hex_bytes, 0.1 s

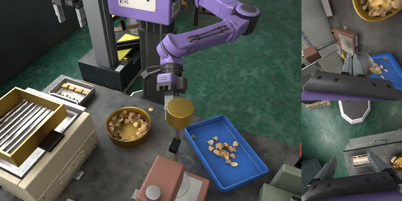R -325 422 892, 0 100 0, 91 0 -42, 94. L 48 527 467, -3 64 -77, 54 66 52, 6. Camera 668, -2 70 71, 100 3 0

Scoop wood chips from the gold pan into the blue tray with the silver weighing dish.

80080080080080080000091678C7EB87B843884F25
